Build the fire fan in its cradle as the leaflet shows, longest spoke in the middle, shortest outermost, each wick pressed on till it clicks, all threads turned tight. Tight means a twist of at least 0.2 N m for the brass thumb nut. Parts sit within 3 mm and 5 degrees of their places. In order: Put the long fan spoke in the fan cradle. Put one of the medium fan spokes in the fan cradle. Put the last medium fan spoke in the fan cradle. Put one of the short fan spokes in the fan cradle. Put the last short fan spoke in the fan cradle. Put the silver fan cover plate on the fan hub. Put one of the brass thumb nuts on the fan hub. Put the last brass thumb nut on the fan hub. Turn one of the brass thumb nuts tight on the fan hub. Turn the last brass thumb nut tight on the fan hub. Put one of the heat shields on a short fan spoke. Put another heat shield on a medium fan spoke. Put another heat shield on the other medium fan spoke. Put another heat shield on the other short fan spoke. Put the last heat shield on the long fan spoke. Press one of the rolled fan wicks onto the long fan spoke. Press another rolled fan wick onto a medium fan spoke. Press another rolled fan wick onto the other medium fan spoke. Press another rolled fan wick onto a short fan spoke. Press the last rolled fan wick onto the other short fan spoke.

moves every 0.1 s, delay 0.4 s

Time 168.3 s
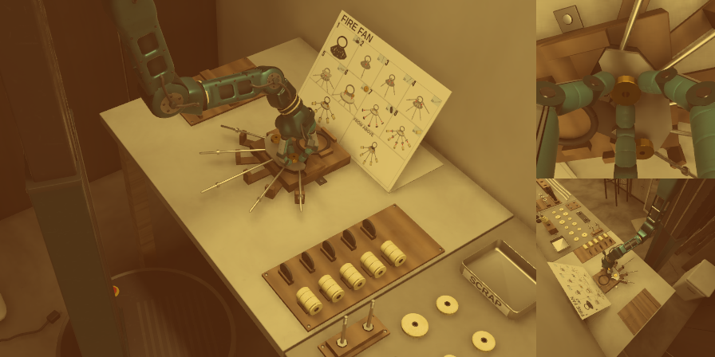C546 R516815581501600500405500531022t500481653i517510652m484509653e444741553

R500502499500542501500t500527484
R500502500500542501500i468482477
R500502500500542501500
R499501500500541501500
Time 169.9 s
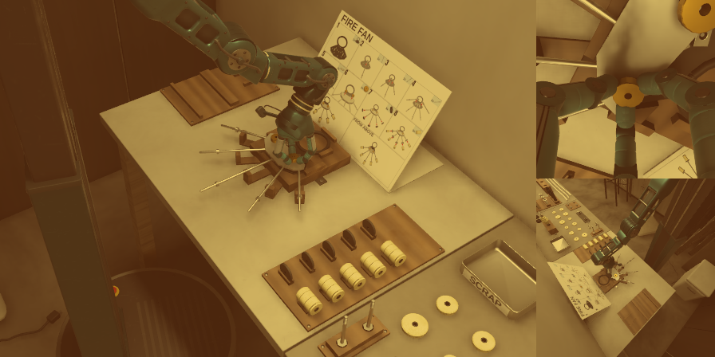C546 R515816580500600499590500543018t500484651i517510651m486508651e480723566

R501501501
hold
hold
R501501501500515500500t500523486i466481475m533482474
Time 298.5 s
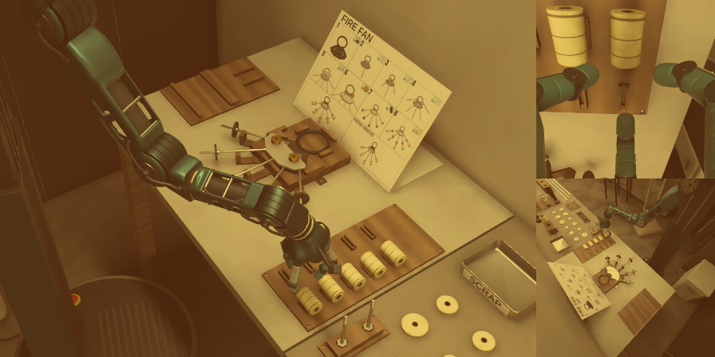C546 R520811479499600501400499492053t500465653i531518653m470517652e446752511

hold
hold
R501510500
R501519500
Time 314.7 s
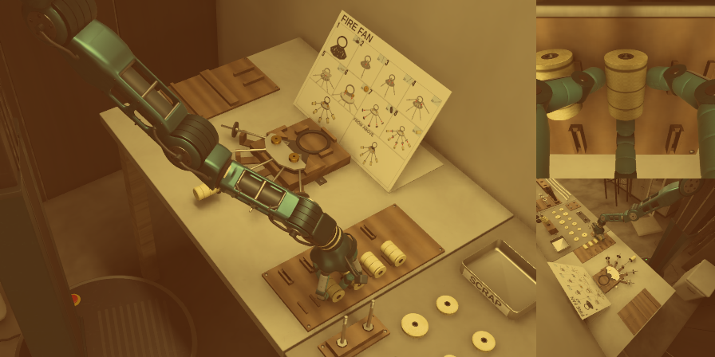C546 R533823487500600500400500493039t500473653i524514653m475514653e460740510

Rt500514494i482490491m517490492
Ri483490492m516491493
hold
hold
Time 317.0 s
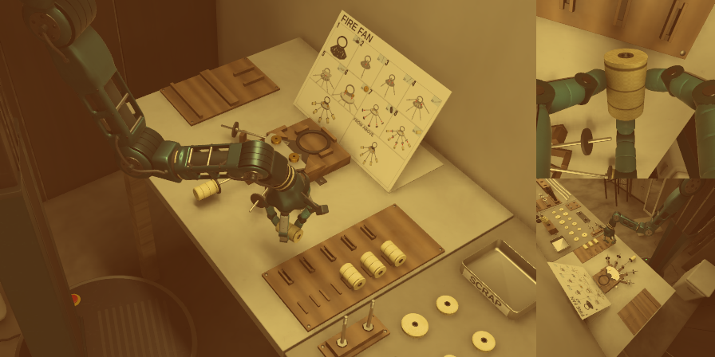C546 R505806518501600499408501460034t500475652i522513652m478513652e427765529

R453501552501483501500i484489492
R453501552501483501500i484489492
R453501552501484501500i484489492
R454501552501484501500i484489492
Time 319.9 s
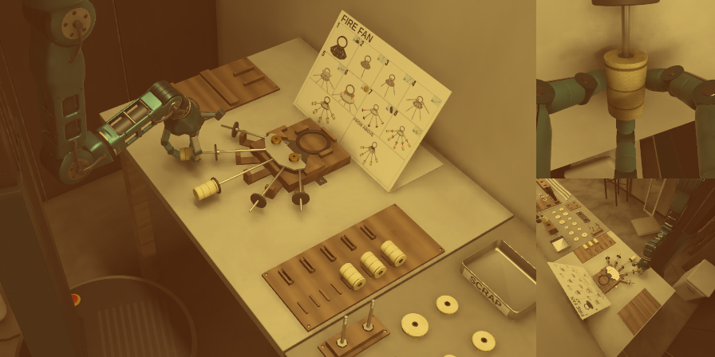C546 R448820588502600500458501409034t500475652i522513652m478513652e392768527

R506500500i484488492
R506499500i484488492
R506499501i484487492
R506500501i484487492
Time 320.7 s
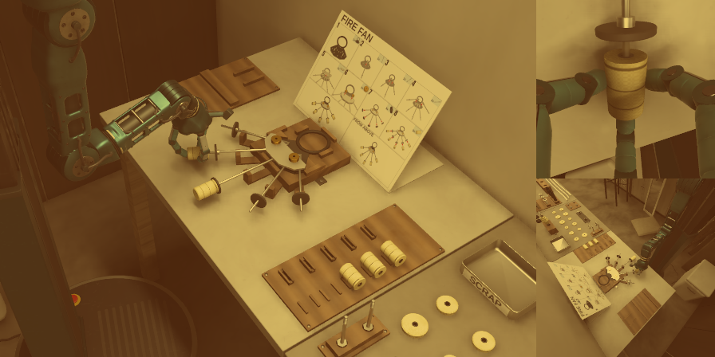C546 R453820589502600500458501409034t500475652i522513652m478513652e394768530

R506500501i485487492
R505500501i485487492
R505499500i485487492
R506499501500500499500i485487492
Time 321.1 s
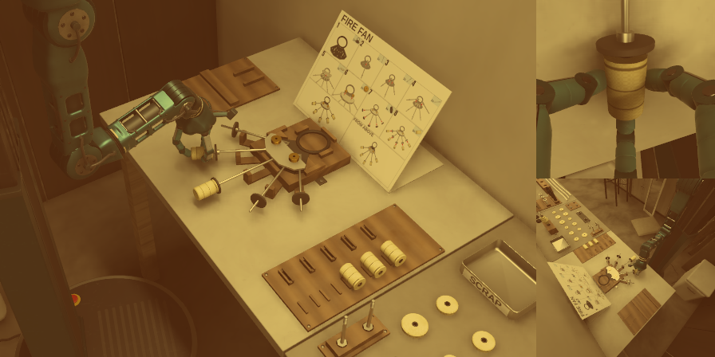C546 R455820589502600500458501409034t500475652i522513652m478513652e396768532

R506499501i485487492
Ri485487492
R504499501i485487492
R502499500i485487492
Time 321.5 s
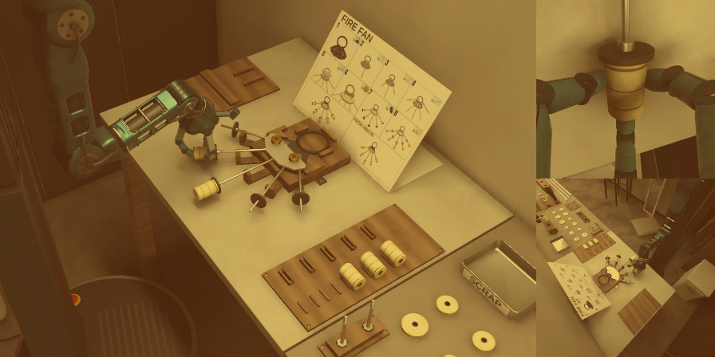C546 R456820589501600500459501409035t500475652i522513652m477513652e397768533

R500499500i485487492
R499499500i485487492
Ri485487492
Ri485487492
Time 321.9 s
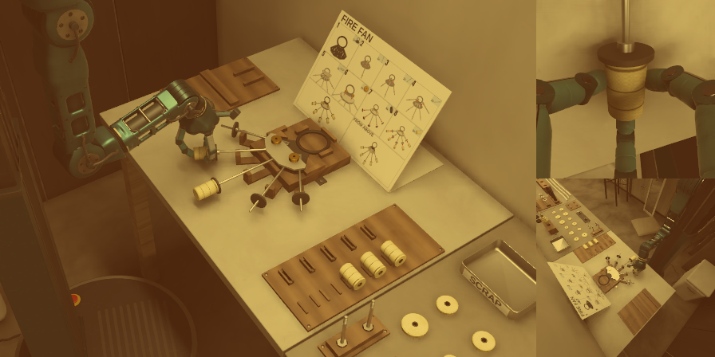C546 R456820589502600500459501409035t500475652i522513652m477513652e396768532

Ri485487492
Ri485487492
Rt500510496i487489494m512494495
Rt500504499i495496498m505497499
Rt500499500i501500500m499500500
Rt500499500
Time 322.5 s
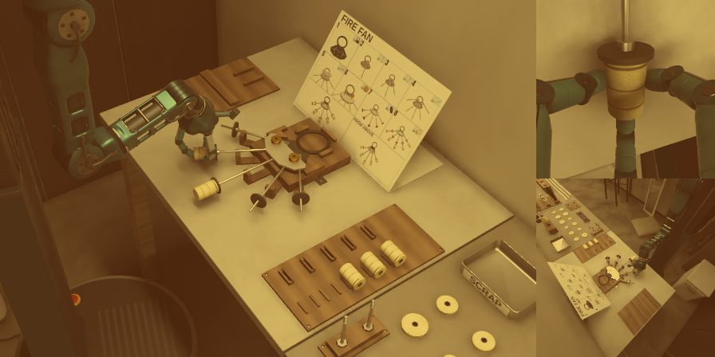C546 R456820589502600500459501409038t500473652i524514653m476514653e396768532

Rt500498500i501501500m499501500
Ri501501500m498501500
Rt500495500i505503500m495503500
Rt500494500i506504500m494503500
R499500500
Rt500497500
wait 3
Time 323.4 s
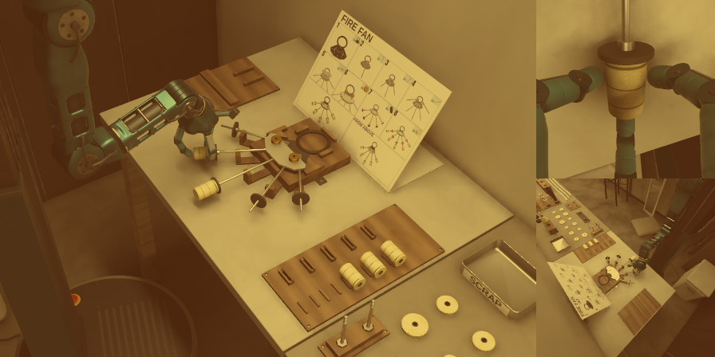C546 R456820589502600500459501409051t500467653i530517653m471517653e396768532

R500499500
R500497500
R500493500
R500489500
R500487500
R500487500
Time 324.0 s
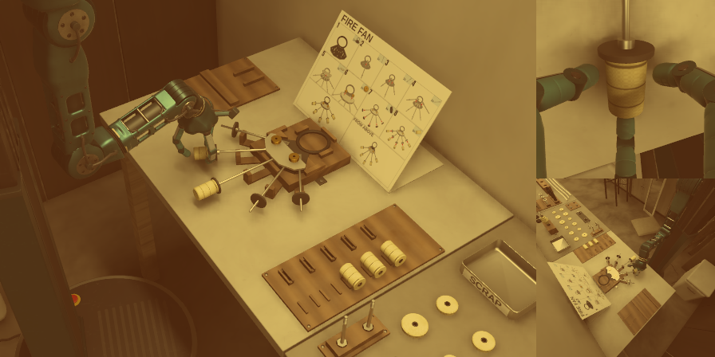C546 R456819589502600500459501409053t500465653i531518653m470517653e396768532

R500492500
hold
hold
R500499500
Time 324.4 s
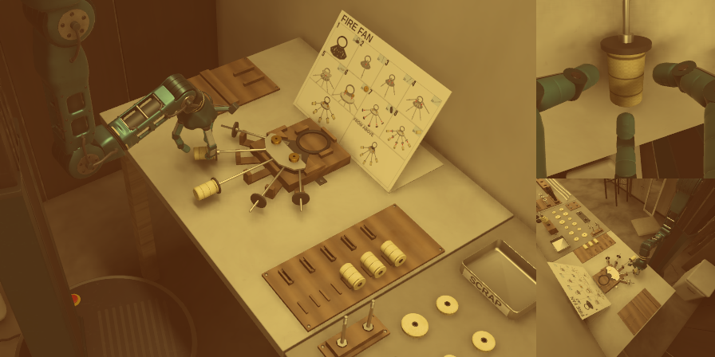C546 R456814589503600501459502409053t500465653i531518653m470517653e396768532

R500496500e500496500
R500489500e500489500
R500482500e500482500
R500475500e501479501
R500473500e501478501
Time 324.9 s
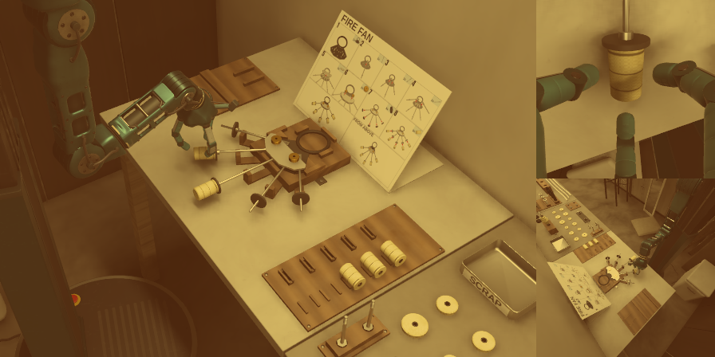C546 R456813589502600500459501409053t500465653i531518653m470517653e397768532

R500475500e501478501
R500478500e500478500
R500479500e500478500
R500479500e500478500
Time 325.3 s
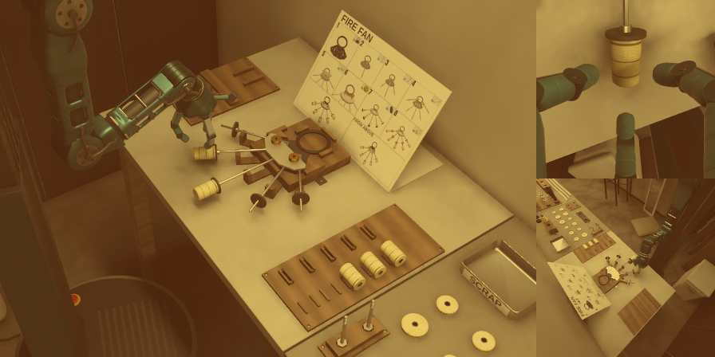C546 R456802589502600500459501409053t500465653i531518653m470517653e397760532

R500479500e500478500
R500479500e500478500
R500482500e500478500
R500489500e499483499
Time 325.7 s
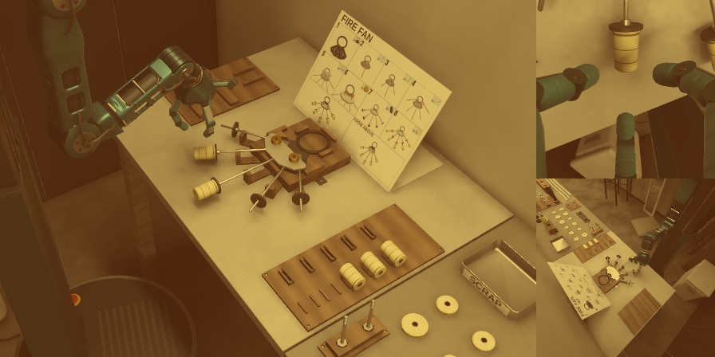C546 R456794589502600500459501409053t500465653i531518653m470517653e397751532

hold
hold
hold
hold
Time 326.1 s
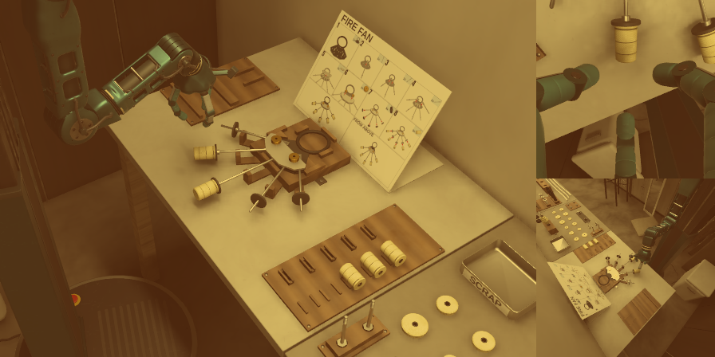C546 R456787589502600500459501409053t500465653i531518653m470517653e397742532

hold
B504500500
B514500500
B529500500
B543500500
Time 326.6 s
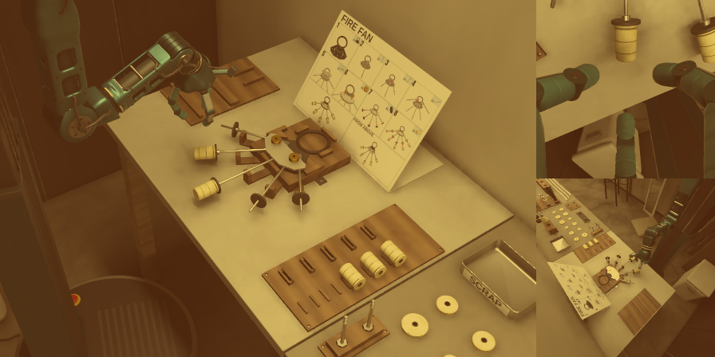C546 R456787589502600500459501409053t500465653i531518653m470517653e396742532

B554500500
B560500499
B562500499
B558500499
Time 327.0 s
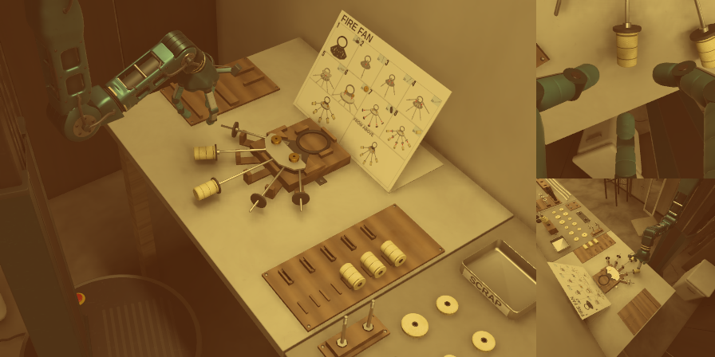C546 R464787592503600501459502409053t500465653i531518653m470517653e406742535

B550500500
B538500500
B523500500
hold
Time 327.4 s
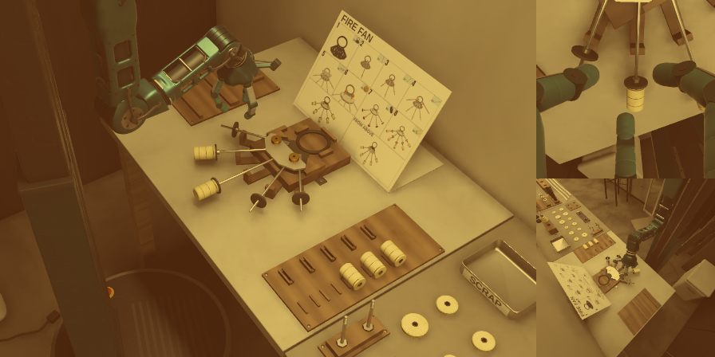C546 R487788598502600500458501409053t500465653i531518653m470517653e430742542

hold
hold
hold
hold
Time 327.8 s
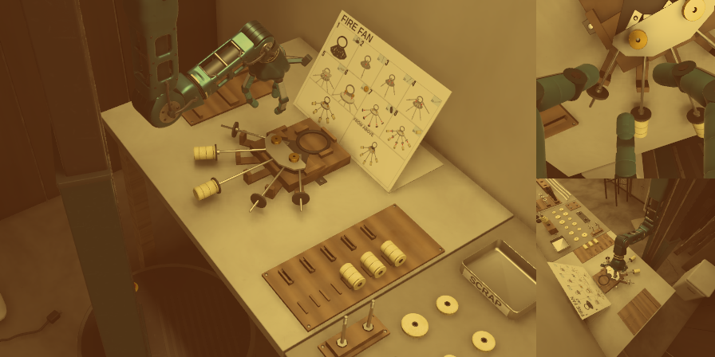C546 R501788602502600500458501409053t500465653i531518653m470517653e441742545

hold
R505502494500502500500
R506502484500505500500
R511504469500509500500
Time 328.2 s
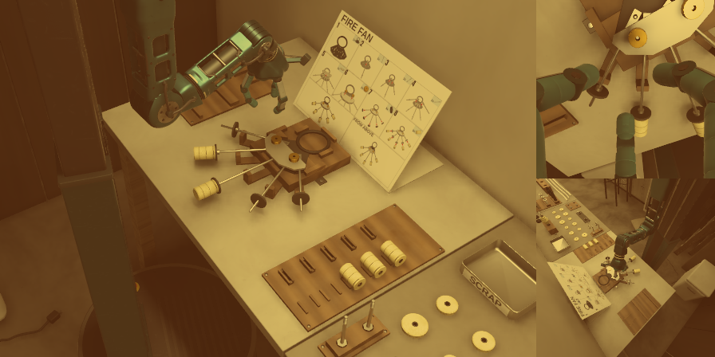C546 R499787601503600500458501409053t500465653i531518653m470517653e440742545

R518506457500512500500
R524508447500515500500
R527509442500517501500
R528510440500518501500
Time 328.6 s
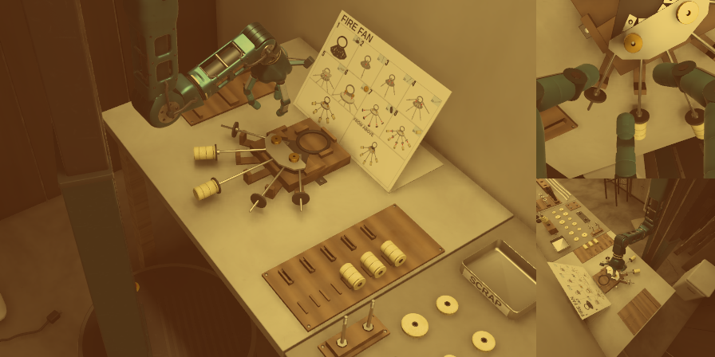C546 R502788595502600500452501412053t500465653i531518653m470517653e438742544

R528509440499518500500
R527509439499517500500
R527509439499517500500
R528510439499518500500
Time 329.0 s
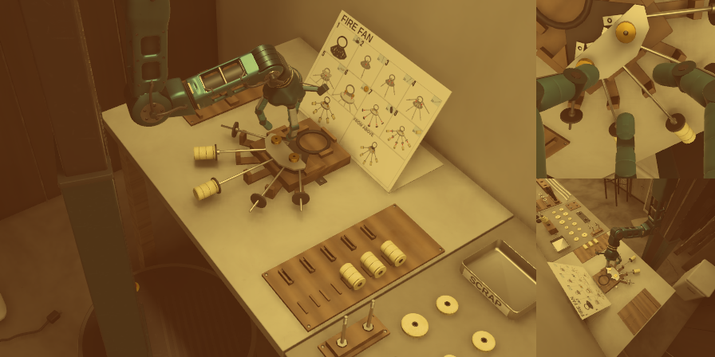C546 R513792572501600501433502425053t500465653i531518653m470517653e436742547

R529509439499518500500
R529509439499518500500
R528509439499517500500
R527509441499517501500
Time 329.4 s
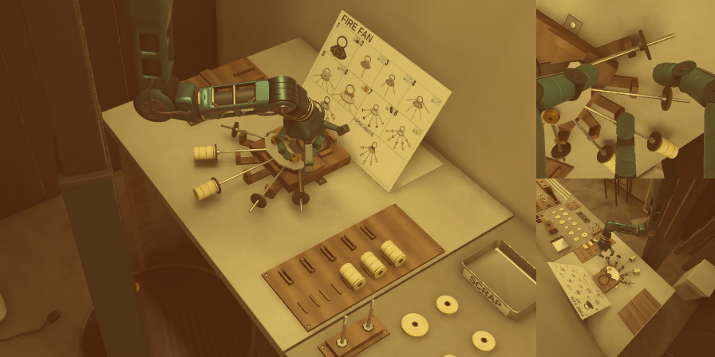C546 R523796547501600501417501444053t500465653i531518653m470517653e444742549

R526509443498517501500
R525510446498516500500
R523511449499515500500
R521513455499513500500
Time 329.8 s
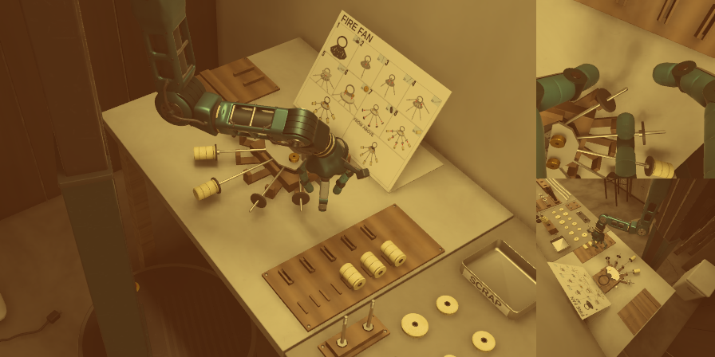C546 R533799525500600501407501463053t500465653i531518653m470517653e458741543

R518516462499511500500
R511520477
R504522491499503499500
R500515500
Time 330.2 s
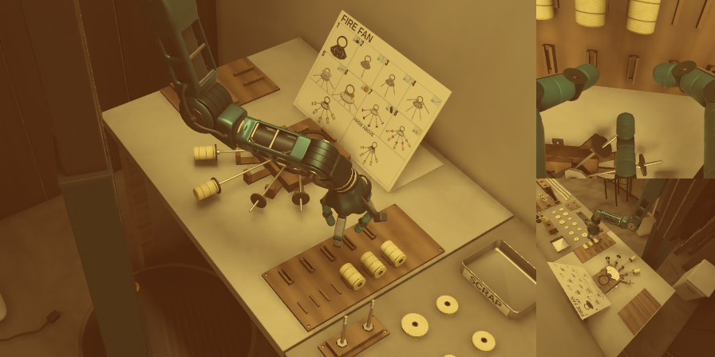C546 R544804501499600501401499487053t500465653i531518653m470517653e471737533

hold
hold
hold
R500510500
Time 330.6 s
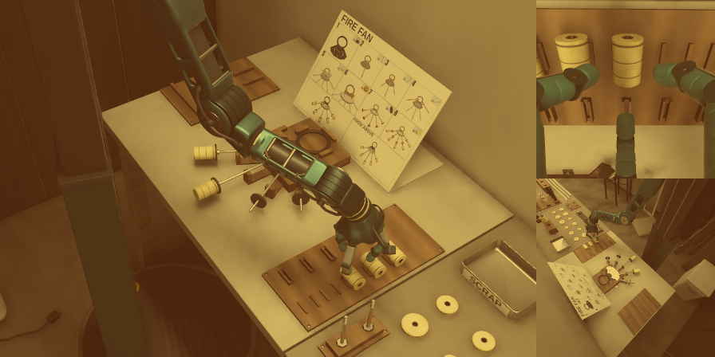C546 R546812495499600500400499494053t500465653i531518653m470517653e477734528

R499519500
R498521500
R499517500500499500500
R500514500
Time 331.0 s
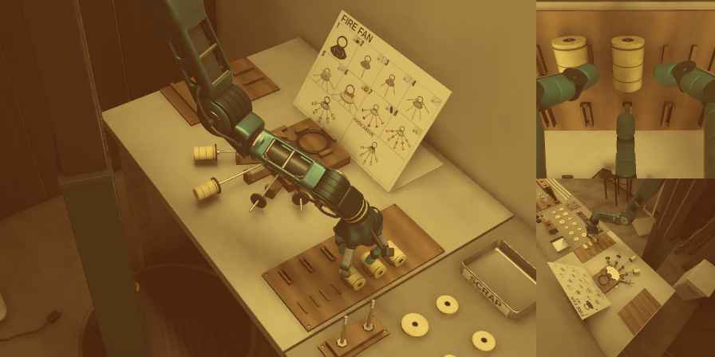C546 R546813495500600500400500493053t500465653i531518653m470517653e477734528

R500512500
R500507500
R500503500
hold
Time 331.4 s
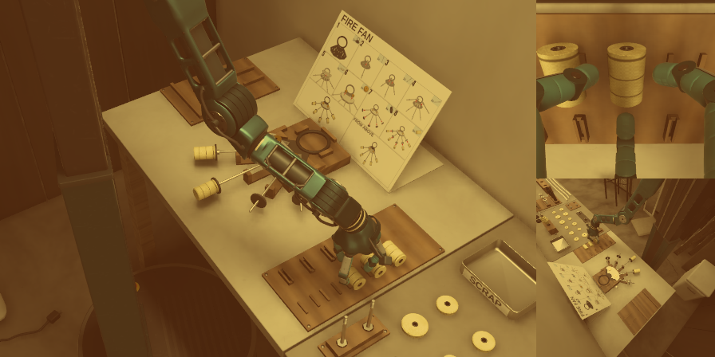C546 R546821495499600500400499492053t500465653i531518653m470517653e480732526

hold
Rt500503500i496498500m503498500
Rt500505500i494497500m505497500
Rt500505500
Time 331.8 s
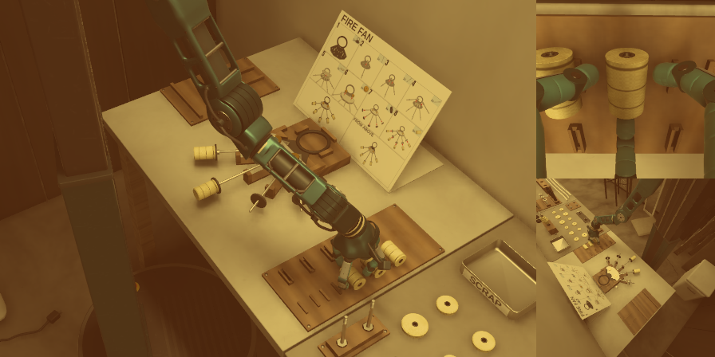C546 R546823495500600500400500492053t500465653i531518653m470517653e482731525

Rt500505500i494497500m505497500
Rt500505500i494497500m505497500
Rt500505500i494497499m505497500
Rt500505500i499499499m501499499
Rt500503498i494496497m506497497
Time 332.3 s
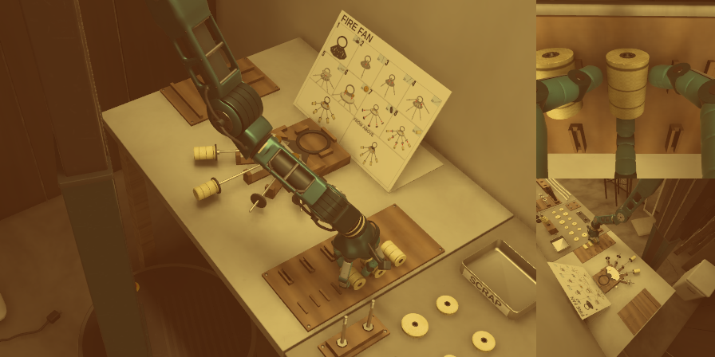C546 R546823495500600500400500492042t500471653i525515653m475515653e482731525

Rt500508496i487493494m512493494
Rt500512494i481489491m518490492
Rt500513495i481489491
hold
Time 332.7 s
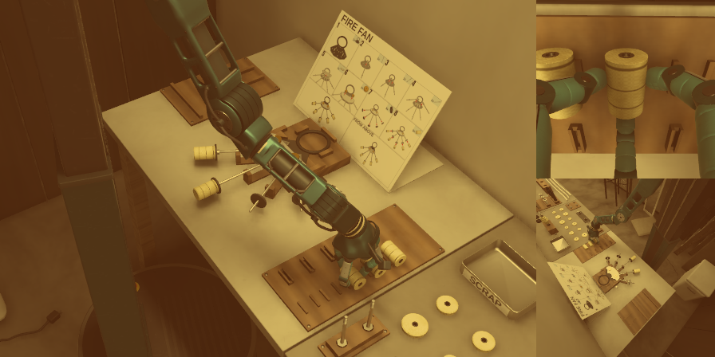C546 R546823495500600500400500492038t500474653i524514653m476514653e482731525

hold
R499487501500499499500
R496475502500496499500
R481476510499484499500
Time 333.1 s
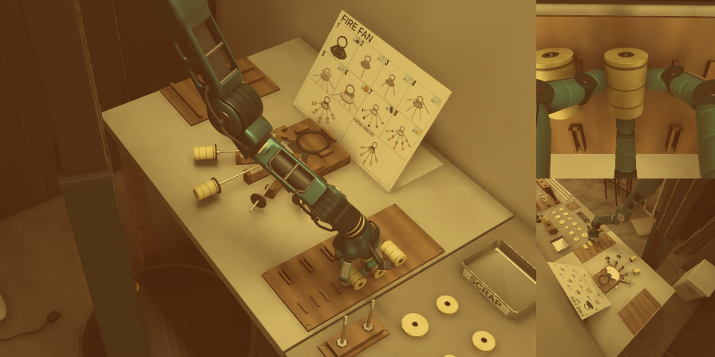C546 R546823495500600500400500492034t500475652i522513652m478513652e482731525

R465484518498471498500
R455493523497462497500
R455498523496460496500
R455501523496459497500
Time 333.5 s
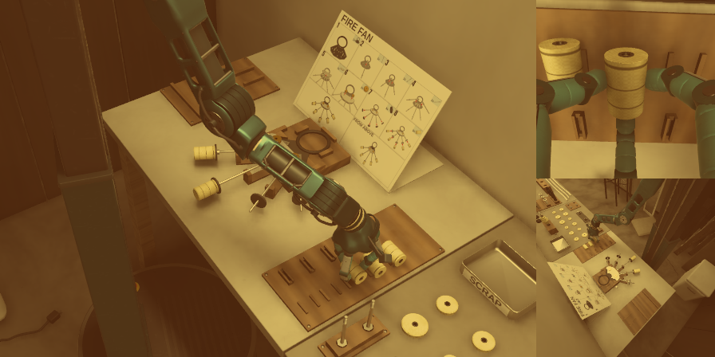C546 R542815498501600499403501478034t500475652i522513652m478513652e474735529

R455501523496459498500
R456501524495459499500
R455502524494460499500
R455501524493460499500
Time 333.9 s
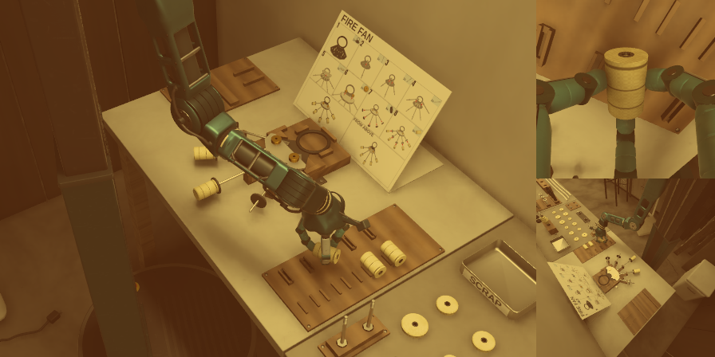C546 R526814506508600495424503435034t500475652i522513652m478513652e459741538

R454501524493460499500
R455501524492460500500
R455501524492460501500
R457502523491461501500
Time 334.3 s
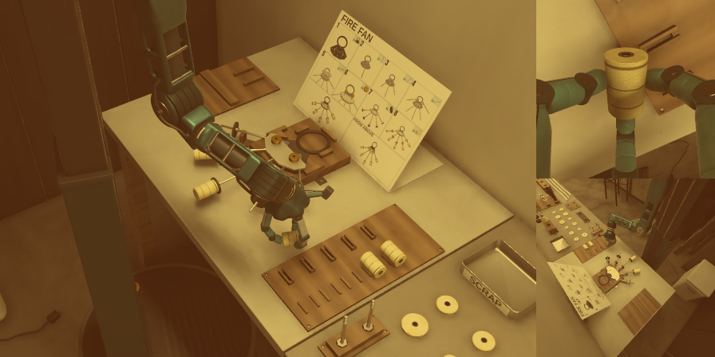C546 R508814515514599492472496404034t500475652i522513652m478513652e448742547

R460505521491465501500
R472512515494475501500
R485517508497487501500
R495513502499495500500
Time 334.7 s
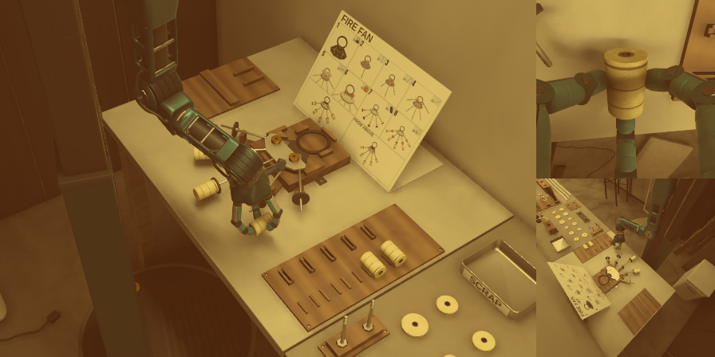C546 R488815526520597489533483407034t500475652i522513652m478513652e436741558

R499506500
hold
hold
R500499501i483489492
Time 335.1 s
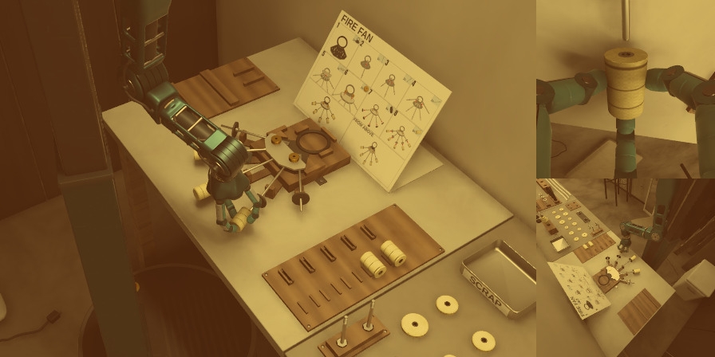C546 R482819529522597489549479415034t500475652i522513652m478513652e430740562

R501499503
R502500504501500501500
R503500505
R503500505i483489492
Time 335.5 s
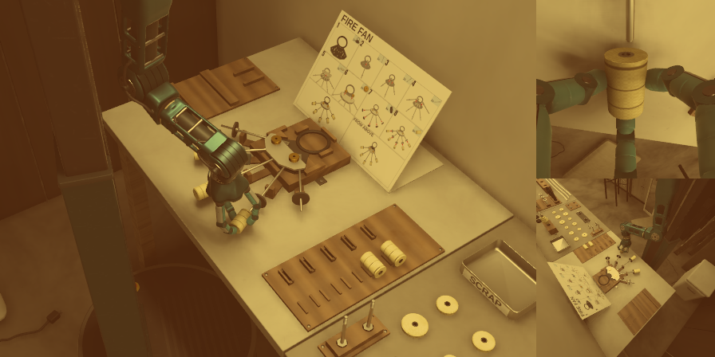C546 R482820529522597489549479415034t500475652i522513652m478513652e430740562

R503500505i483489492
R503500505i483489492
R504499506i483489492m516491493
R504500508i483489492
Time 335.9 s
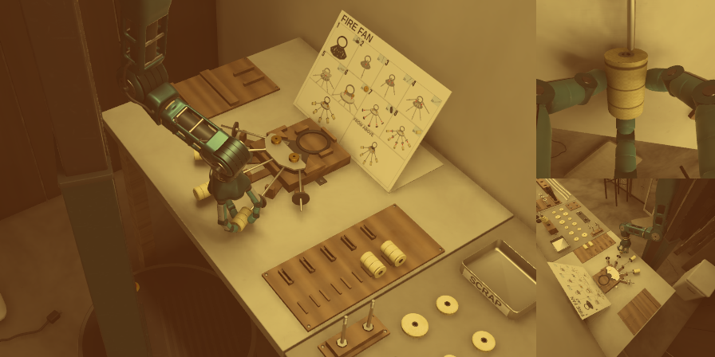C546 R483820531521597489549480415034t500475652i522513652m478513652e430740561

R505500510i483489492
R506500511i484489492
R501500501501499499500
R500500501501499499500
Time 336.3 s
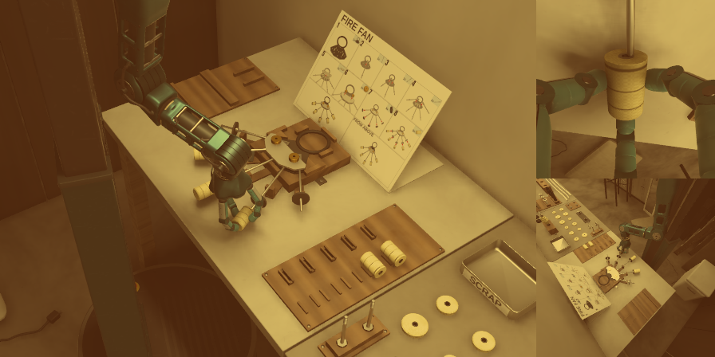C546 R483820532520597488549480415035t500475652i522513652m477513652e429740560

R501500502
hold
hold
hold
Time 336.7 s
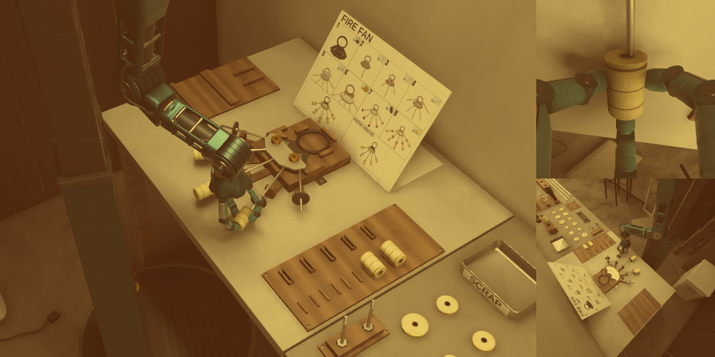C546 R483820531520597488549479415034t500475652i522513652m477513652e429740561

R500500501501499499500
R499500498501500499500
R497500496i482489491
R497500494
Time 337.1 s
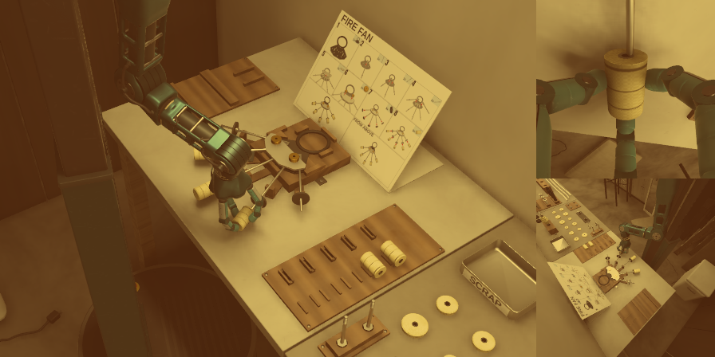C546 R483820531521597489549480415034t500475652i522513652m477513652e429740561

hold
hold
hold
R500500500i483489492
